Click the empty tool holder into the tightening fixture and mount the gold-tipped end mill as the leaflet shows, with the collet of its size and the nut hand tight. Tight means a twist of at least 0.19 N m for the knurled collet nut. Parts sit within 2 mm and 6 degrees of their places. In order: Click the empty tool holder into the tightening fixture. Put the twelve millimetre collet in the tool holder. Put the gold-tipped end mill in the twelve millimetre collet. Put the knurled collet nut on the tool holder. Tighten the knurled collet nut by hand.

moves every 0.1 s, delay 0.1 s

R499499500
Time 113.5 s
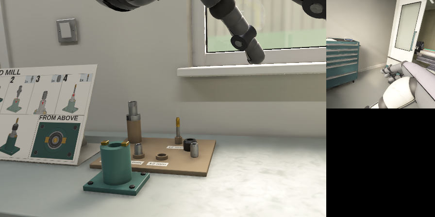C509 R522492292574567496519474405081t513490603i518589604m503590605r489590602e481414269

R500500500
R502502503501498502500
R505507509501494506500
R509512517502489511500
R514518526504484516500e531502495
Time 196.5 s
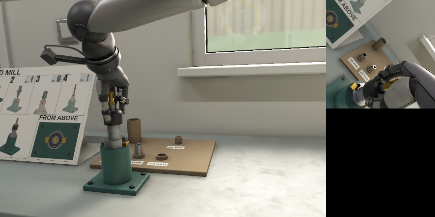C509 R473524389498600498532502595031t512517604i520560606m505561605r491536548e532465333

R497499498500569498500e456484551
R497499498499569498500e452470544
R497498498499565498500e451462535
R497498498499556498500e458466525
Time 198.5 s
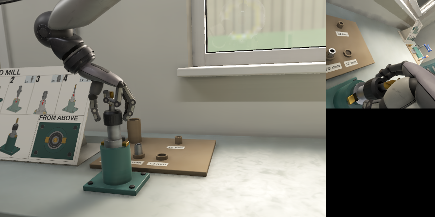C509 R473523389499600500597501526048t513509605i520570606m505570606r492534551e510446353

R499499499500428499500r500499504
R498499498500426500500r500500503
R498499498501425500500
R498498498501425500500e547515441
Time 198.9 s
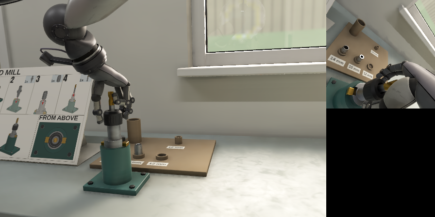C509 R473524389499600499549501587049t513509605i520570606m505570606r492534555e523445340

R498498498501425500500
R498499499501429500500e526506454
R497499499501434501500e502478474
R498499500502444501500e481454492
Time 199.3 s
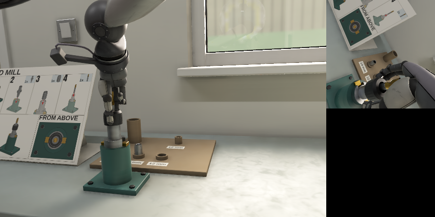C509 R472524388500600497472503596049t513509605i520570606m505570606r492534555e531446325

R500497503503457501500
R502495506504468501500e485476503
R502496506503474501500e506509498
R501497503502475501500
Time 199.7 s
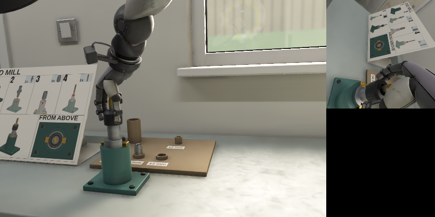C509 R472523389501600499435501576049t513509605i520570606m505570606r492534555e527437325

R500499501501475501500
R500499500501472500500
R499499500500461500500
R499499499500448500500
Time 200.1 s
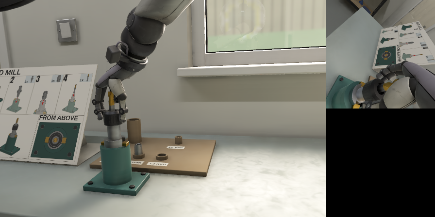C509 R473523389500600500418500557049t513509605i520570606m505570606r492534555e532446324

R499499499500437501500
R499498500501430501500
R497498500501427502500
R497498500500425502500
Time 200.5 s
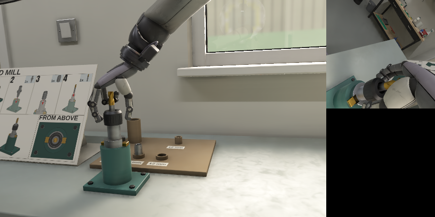C509 R473523389502600500401502483049t513509605i520570606m505570606r492534555e529455336

R497499499500424502500e464508549
R497499499499424501500
R498499499500425500500
R498499499500426500500
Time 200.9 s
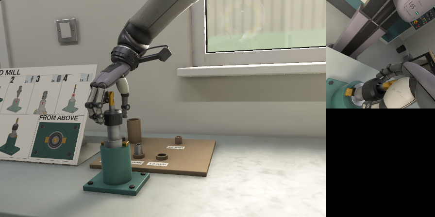C509 R473523389500600501446500416049t513509605i520570606m505570606r492534555e518456350

R499499499500436499500
R499499500499449499500
R500499500500467499500
hold
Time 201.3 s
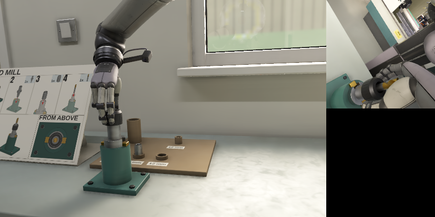C509 R473523389499600500500500400049t513509605i520570606m505570606r492534555e511456356

hold
R499499499
hold
hold
hold
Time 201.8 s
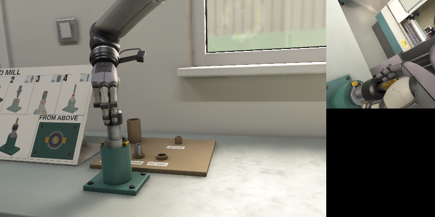C509 R473523389500600500510500401049t513509605i520570606m505570606r492534555e509455357

hold
Re496494501
Re490483501
Re484475502
R499499499500500500500e479471502
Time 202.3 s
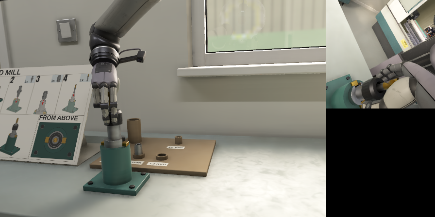C509 R473523389500600500510500401049t513509605i520570606m505570606r492534555e506451358

R499499499e476470501
Re473471501
Rt500505500i500496500m500495500e475476501
R500499500500499500500
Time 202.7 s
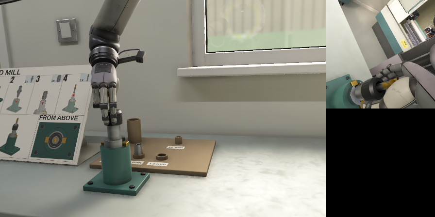C509 R472523389500600500510500401047t513509605i520569606m505569606r492534555e499442358

R500499500t500505500i500496500m500494500
R500499500500500500500t500504500i500495500m500494500
R499499499500502500500t500504500i500495500m500494500
R499499499500504500500t500504500i500494500m500494500
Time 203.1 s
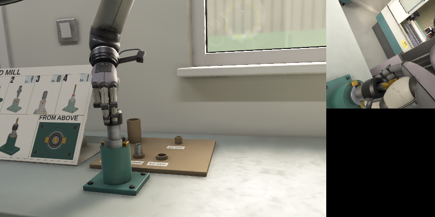C509 R473523389499600500510500401035t513515605i520563606m505561606r492534555e497440358

R499499499500508499500t500499500i500494500m500499500
R499499500500515499500t500507499i500496499m500496498
R499499500500528500500t501516497i499493498m500493497r500500498
R499499500500546500500t502520495i499491497m500491496
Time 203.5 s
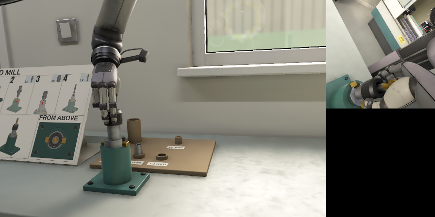C509 R473523389500600500496500400032t512515605i520561606m505560605r492534555e498440358

R499499500500560500500m500491497r500500497
R499499499500569500500t503519495i499490498m500490497
R499499499500572500500t503521495i498489498m500489497r500500498
R499498499499574501500t504522495r500500498
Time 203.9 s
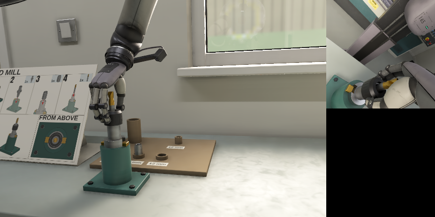C509 R473524389501600501433501426031t512516604i520560605m505559605r492534552e508439351

R499498498499575501500t504523494r500500498
R499498498499575501500r500500498
R499498498500575501500
R498498498500575501500r500501498
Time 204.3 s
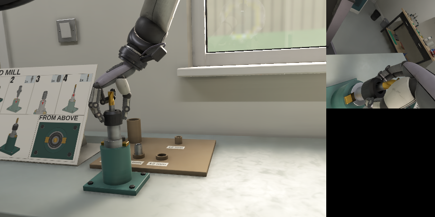C509 R473523390501600500401501488031t512516604i520560605m505559605r492534550e515436342

R498498497500575501500
R498498497500575501500
R498498497500574500500
R497498497500574500500t507523494r500501499e465469499
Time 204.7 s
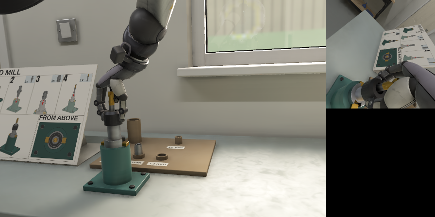C509 R473523390500600500424500565031t510515604i520559605m505559605r492535548e516427332

R498498497500574500500
R498499497500575499500
R498499497499575499500
R497499497499575499500e430485524
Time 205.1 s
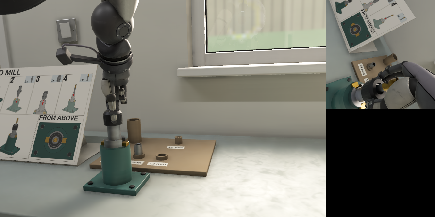C509 R473523390499600500505500600031t510515604i519559605m505558605r492536547e499417335

R497499497500574499500t509524494
R496499497500574498500e444501522
R496499497500574499500e457509523
R495499498499574499500e470515524
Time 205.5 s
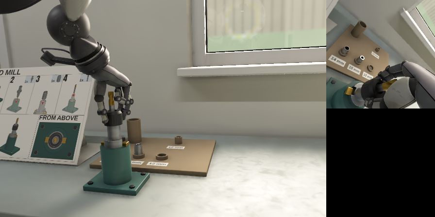C509 R474523389500600501577500564031t513515605i519560606m505558605r492536547e480416343

R494499499499569500500
R494499499499557500500
R495499500499542500500
hold
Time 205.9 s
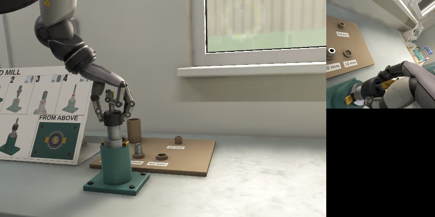C509 R473523389500600500600500503031t515516605i519561606m505559606r492536547e476421350

hold
R496498501500504500500
Rt502522494i499488497
hold
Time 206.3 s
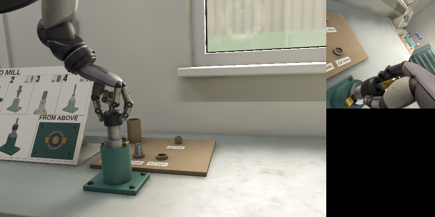C509 R473523389500600500600500492031t516517605i520561606m505559606r492536547e476422351

hold
R497499502500500500500t501512498i499493499m500494498
R497499502500501500500t500501500i500499500m500499500
R497499502500500500500t500499500i500501500m500501500
R497499502500497501500t501498500i500502500m500502500
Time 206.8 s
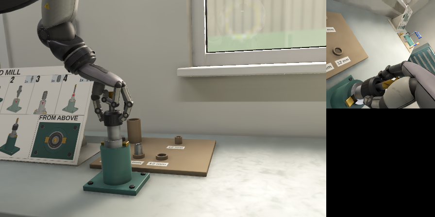C509 R473523389500600500600500491033t515516605i520562606m505560606r492536547e476422351

R497499501500489501500t501497500i500503500m500503500
R498499501500478500500t500494499i500506499m500507499r500499502
R499499501501461500500t498494500i500508499m500509499r500499504
R499499500501445500500i500505500r500499504e504482480
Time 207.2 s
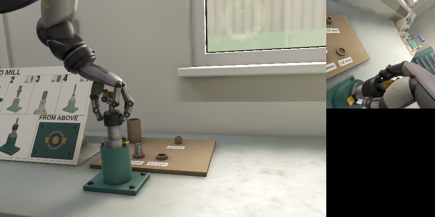C509 R473523389500600500600500505043t516511604i520568605m505566606r492535548e477420349

R499499499500433500500t498498500i500501500m500503500r500499505
R499499498500428500500t498500500m500499500r500499504
R498500497500426500500r500499503
R497500497500425500500i500499500r500500502e552497477
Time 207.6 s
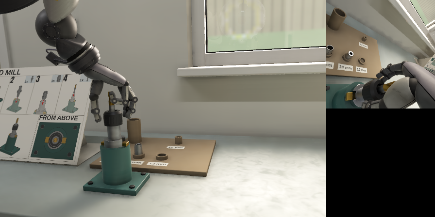C509 R473523390500600501573500569049t513509604i520570605m505570605r492534554e482415342

R497500497500425500500
R498500497500425500500
R499500498500425500500
R499500498501425499500
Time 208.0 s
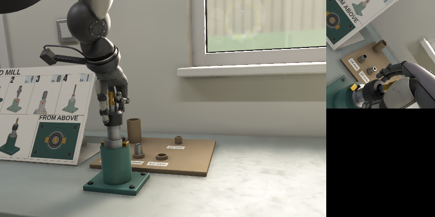C509 R472523390499600500499500600048t513509605i520570605m505570605r492534555e501417334

R500500498501425499500
R502500499501425499500e543534496
R503500500501425499500
R503500500501425500500e521536518
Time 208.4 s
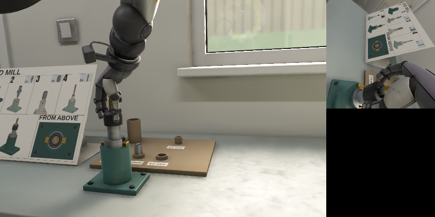C509 R472523389500600500426500567048t513509605i520570605m505570605r492534555e516427331

R502500500500425500500
R502500499500425500500
R501499499500426500500
R500499499500426500500
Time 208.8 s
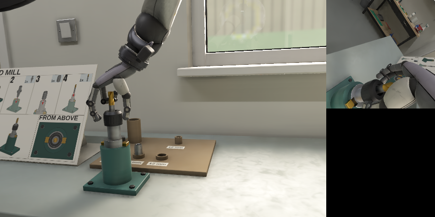C509 R473523389501600501400501490048t513509605i520570605m505570605r492534555e517436341

R499499499499426500500
R499499499499425500500
R498499499499425500500
R498499499499427500500
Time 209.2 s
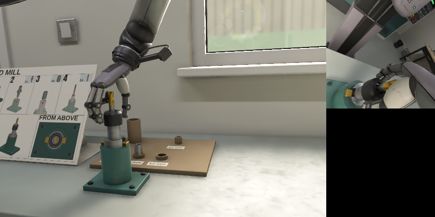C509 R473523389500600501439501420048t513509605i520570605m505570605r492534555e507441353

R498499499499438500500
R499499500499451500500
R499499499500469499500
hold
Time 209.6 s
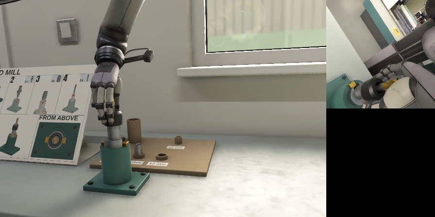C509 R473523389499600500501500400048t513509605i520570605m505570605r492534555e499442358

hold
R499499499500498500500
hold
hold
